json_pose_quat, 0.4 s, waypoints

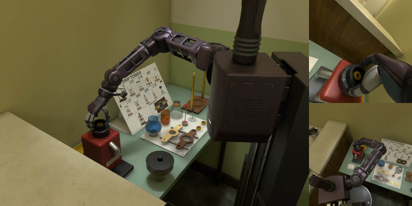R 531 -213 252, -1 0 -100, 70 72 -1, 64, tips 13 1 105, 19 77 105, 5 78 105, -8 34 56, -18 33 50. Base. Camera 245 653 860, 6 -86 -50, -100 -6 0
{"arm": {"position": [0.531, -0.213, 0.252], "rotation": [0.003, -0.375, -0.927, 0.003], "gripper": 0.064, "thumb": [0.013, 0.001, 0.105], "index": [0.019, 0.077, 0.105], "middle": [0.005, 0.078, 0.105], "ring": [-0.008, 0.034, 0.056], "little": [-0.018, 0.033, 0.050]}, "base": [0.000, 0.000, 0.000]}

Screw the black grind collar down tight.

{"arm": {"position": [0.530, -0.213, 0.253], "rotation": [0.002, -0.044, -0.999, 0.001], "thumb": [0.012, 0.000, 0.104], "index": [0.019, 0.078, 0.105], "middle": [0.005, 0.079, 0.105], "little": [-0.018, 0.033, 0.049]}}
